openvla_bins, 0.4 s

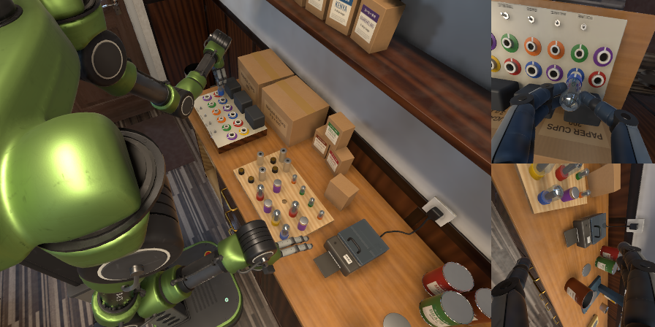R 121 268 778, 65 23 72, 67 -62 -41, 126, tips 0 -75 146, 12 74 147, -12 74 147. L -128 -403 1300, 5 64 77, -49 -66 57, 19, tips 0 18 144, 12 -17 146, -12 -20 146. Base. Camera 996, -2 -59 -81

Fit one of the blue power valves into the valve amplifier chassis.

128 128 128 128 128 128 255 128 128 128 128 128 128 128 128 128 128 132 136 128 128 128 8 128 128 128 128 128 128 128 128 128 128 128 128
